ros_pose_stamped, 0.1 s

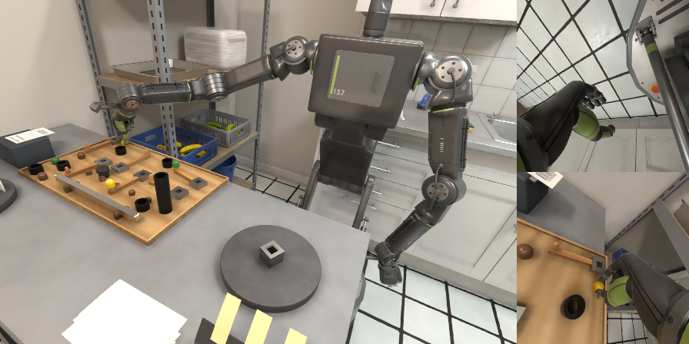R 372 -755 882, -1 -2 -100, -31 -95 2, 4, tips 13 32 124, 16 59 125, 6 43 69, -9 40 61, -21 40 55. L 44 282 462, -87 5 -49, -47 -40 79, 50, tips 15 -14 125, 21 -79 126, 4 -80 125, -12 -80 122, -28 -82 109. Base. Camera 961 108 1327, -77 -37 -51, -47 88 7
right_pose: {position: {x: 0.3721, y: -0.7546, z: 0.8820}, orientation: {x: 0.988, y: -0.157, z: -0.003, w: 0.010}}
right_gripper: {position: 0.0042}
right_thumb: {thumb_x: 0.0126, thumb_y: 0.0322, thumb_z: 0.1242}
right_index: {index_x: 0.0161, index_y: 0.0594, index_z: 0.1252}
right_middle: {middle_x: 0.0063, middle_y: 0.0433, middle_z: 0.0686}
right_ring: {ring_x: -0.0095, ring_y: 0.0399, ring_z: 0.0608}
right_little: {little_x: -0.0207, little_y: 0.0396, little_z: 0.0549}
left_pose: {position: {x: 0.0438, y: 0.2817, z: 0.4620}, orientation: {x: 0.716, y: -0.485, z: -0.430, w: 0.259}}
left_gripper: {position: 0.0499}
left_thumb: {thumb_x: 0.0150, thumb_y: -0.0145, thumb_z: 0.1246}
left_index: {index_x: 0.0210, index_y: -0.0792, index_z: 0.1256}
left_middle: {middle_x: 0.0040, middle_y: -0.0796, middle_z: 0.1253}
left_ring: {ring_x: -0.0124, ring_y: -0.0796, ring_z: 0.1217}
left_little: {little_x: -0.0276, little_y: -0.0821, little_z: 0.1095}
base: {forward: 0.0000, left: 0.0000, turn_left: 0.000}

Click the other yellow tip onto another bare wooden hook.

right_pose: {position: {x: 0.3725, y: -0.7535, z: 0.8962}, orientation: {x: 0.987, y: -0.157, z: -0.003, w: 0.010}}
right_gripper: {position: 0.0000}
right_thumb: {thumb_x: 0.0212, thumb_y: 0.0693, thumb_z: 0.1060}
right_index: {index_x: 0.0229, index_y: 0.0247, index_z: 0.1064}
right_middle: {middle_x: 0.0063, middle_y: 0.0433, middle_z: 0.0666}
right_ring: {ring_x: -0.0095, ring_y: 0.0400, ring_z: 0.0587}
right_little: {little_x: -0.0207, little_y: 0.0398, little_z: 0.0535}
left_pose: {position: {x: 0.0439, y: 0.2819, z: 0.4618}, orientation: {x: 0.716, y: -0.485, z: -0.430, w: 0.259}}
left_gripper: {position: 0.0497}
left_thumb: {thumb_x: 0.0155, thumb_y: -0.0139, thumb_z: 0.1242}
left_index: {index_x: 0.0210, index_y: -0.0793, index_z: 0.1256}
left_middle: {middle_x: 0.0041, middle_y: -0.0789, middle_z: 0.1254}
left_ring: {ring_x: -0.0124, ring_y: -0.0795, ring_z: 0.1217}
left_little: {little_x: -0.0275, little_y: -0.0820, little_z: 0.1095}
base: {forward: 0.0000, left: 0.0002, turn_left: 0.000}
